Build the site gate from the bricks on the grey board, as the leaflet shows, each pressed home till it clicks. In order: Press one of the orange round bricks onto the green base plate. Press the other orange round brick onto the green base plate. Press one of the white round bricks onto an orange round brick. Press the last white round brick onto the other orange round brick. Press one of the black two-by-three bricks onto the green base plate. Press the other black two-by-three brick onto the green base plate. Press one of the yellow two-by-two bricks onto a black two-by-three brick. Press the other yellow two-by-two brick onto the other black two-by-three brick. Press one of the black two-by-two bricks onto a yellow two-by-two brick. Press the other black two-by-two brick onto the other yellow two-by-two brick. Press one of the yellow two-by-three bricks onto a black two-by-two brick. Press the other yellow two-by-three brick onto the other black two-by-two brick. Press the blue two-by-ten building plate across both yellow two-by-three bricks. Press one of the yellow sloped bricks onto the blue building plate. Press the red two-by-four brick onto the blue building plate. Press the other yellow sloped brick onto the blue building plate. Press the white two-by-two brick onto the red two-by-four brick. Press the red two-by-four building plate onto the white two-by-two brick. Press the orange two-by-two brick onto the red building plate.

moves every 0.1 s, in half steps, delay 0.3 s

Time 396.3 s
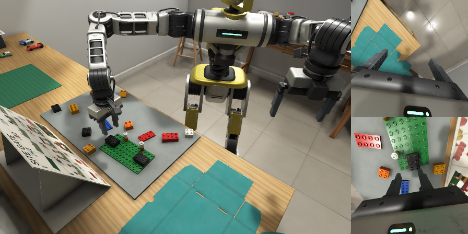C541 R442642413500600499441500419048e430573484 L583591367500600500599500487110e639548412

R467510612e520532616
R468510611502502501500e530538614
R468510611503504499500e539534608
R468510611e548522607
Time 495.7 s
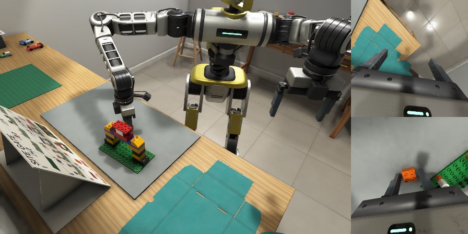C541 R457656422500600500536500407048e430576485 L583591367500600500599500487110e639548412

R500500500500500500490
R500500500500500500490
R500500500500500500490
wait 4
R500472500500498500500
R501440498500496500500
R501410492499490502500
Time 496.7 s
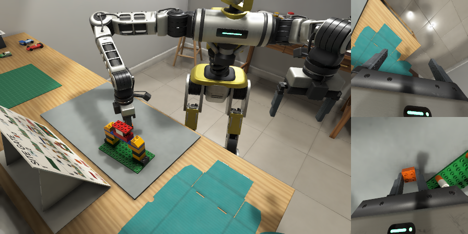C541 R457656422500600500536500407031e430576485 L583591367500600500599500487110e639548411

R503392484502486501500
R503388469502478501500
R504394451500472500500
R506412428500464500500e514466430
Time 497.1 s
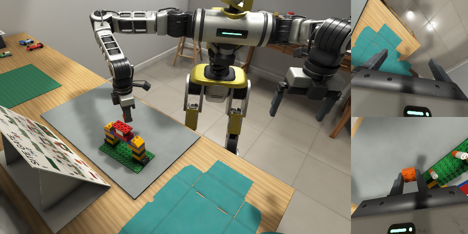C541 R457635420500600500544500410031e430574487 L583591367500600500599500487110e639548411

R509432407500456500500e523462410
R511456393500452500500e533462401
R512478396500452500500
R508502424499464502500
